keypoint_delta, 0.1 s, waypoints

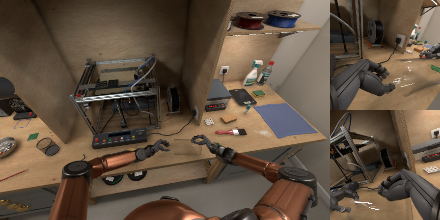R 171 757 470, -94 33 9, 9 -4 100, 0, tips 12 34 104, 18 42 105, 4 40 104, -10 70 102. L 21 815 458, 84 55 -2, 1 -5 -100, 24, tips 12 -21 104, 17 -58 105, 3 -58 105, -10 -59 102. Camera 871, 0 72 70, 100 0 0

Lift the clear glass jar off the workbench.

R500501500500502495501502504t500503499i500497499m500500500r500500500 L500500500501499496501499505t500500500i500500500m500500500r500500500
